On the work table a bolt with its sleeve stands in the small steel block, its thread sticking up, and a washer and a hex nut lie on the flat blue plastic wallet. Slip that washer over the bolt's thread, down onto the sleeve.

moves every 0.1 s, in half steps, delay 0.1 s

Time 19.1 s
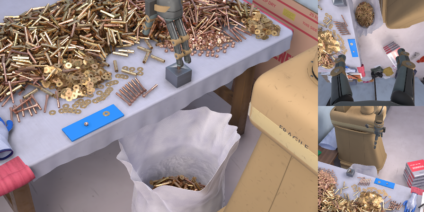C543 R506655466500600500561500420106t500437622i510562623m490562623e549571450

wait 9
R498500500500502500500
R488502502500512502500
R474504501502522506500
R462508503502528508500
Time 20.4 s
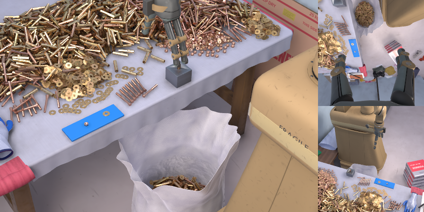C543 R503655466498600501553502415106t500437622i510562623m490562623e548572450

R452510505502530508500
R448512506502532508500
R448512506502532508500
R448512506504532508500
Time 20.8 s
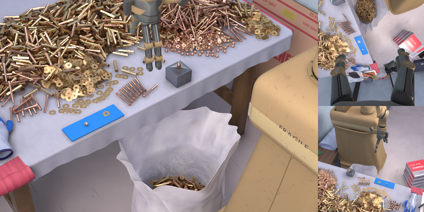C543 R492657468493600503531505405106t500437622i510562623m490562623e542579450

R448514504504532508500
R448516504502532510500
R450516506502532510500
R458516505502532508500
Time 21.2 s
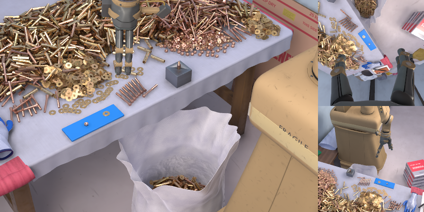C543 R481661469488599507506508400106t500437622i510562623m490562623e536588450

R464514503504530508500
R474510501502524508500
R484506502502516506500
R492502502502508502500
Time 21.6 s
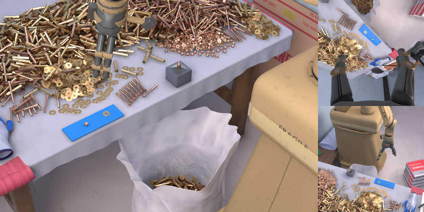C543 R475663470485598512487510401106t500437622i510562623m490562623e534595450

R496500500500502500500
hold
hold
hold
R500506500
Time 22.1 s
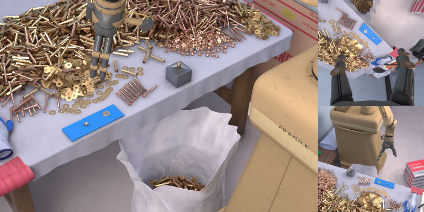C543 R475663470485598512486510402106t500437622i510562623m490562623e533596450

R500516500e500514500
R500526498e502526500
R500536498e502536500
R498544500e500542500
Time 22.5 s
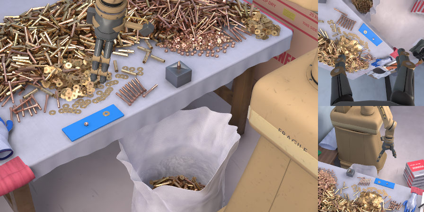C543 R475668470485598512486510401106t500437622i510562623m490562623e533601450

R498546500e500542500
R500544500e500538500
R500538498e500534500
R500530500e502530500
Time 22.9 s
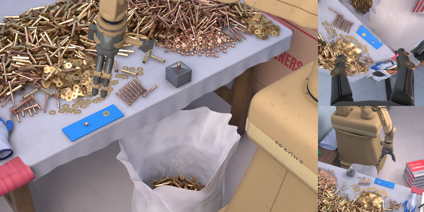C543 R475678470485598512486510402106t500437622i510562623m490562623e533610450

R500534500e502534500
R500540500e500538500
R498534498e500534500
R498528500e500530500
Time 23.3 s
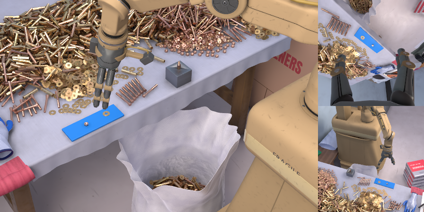C543 R475686470485598512486510401106t500437622i510562623m490562623e533618450

R500528500e502528500
R500532500e502530500
R500530500e502530500
R500530500e502532500
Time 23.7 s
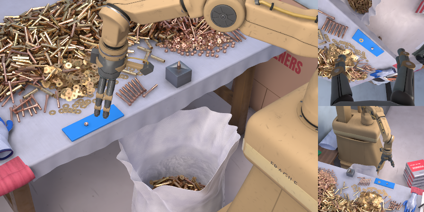C543 R475693470485598512486510401106t500437622i510562623m490562623e533624450

R500536498e500536500
R498538498e500538500
R498534500e500534500
R500532500e502530500
